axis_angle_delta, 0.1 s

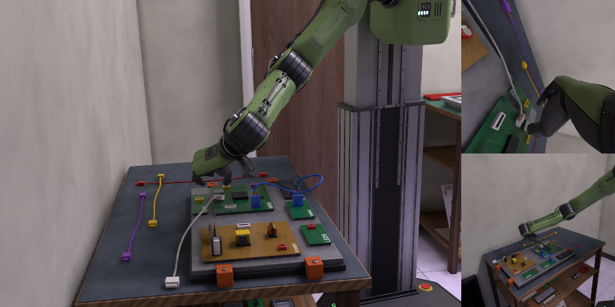R 230 -647 876, -64 25 -72, -34 -94 -2, 27, tips 15 18 125, 15 76 125, 7 44 74, -10 40 66. Base. Camera 1372 -864 1271, -94 22 -27, 24 97 -5

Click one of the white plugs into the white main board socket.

position: -0.6 0.1 -1.4; rotation: -0.32 -0.24 -0.92 11.6; gripper: 2.7; thumb: 0.0 0.0 0.0; index: 0.0 0.0 0.0; middle: 0.0 0.0 0.0; ring: 0.0 0.0 0.0
base: 0.0 0.0 0.0
